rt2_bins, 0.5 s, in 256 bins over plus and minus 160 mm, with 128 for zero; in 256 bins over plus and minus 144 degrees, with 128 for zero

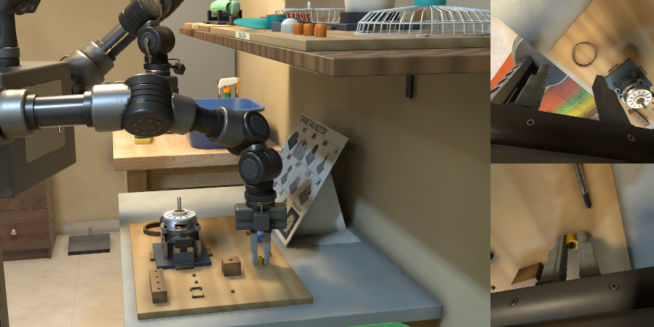R 653 -85 29, 0 0 -100, 98 19 0, 14. L 361 182 282, 1 0 -100, 76 -65 0, 55. Base. Camera 822 -1457 558, -14 96 -22, 99 14 -1

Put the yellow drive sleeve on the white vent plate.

0 120 129 149 128 128 128 255 128 128 128 128 128 128 128 128 128 128
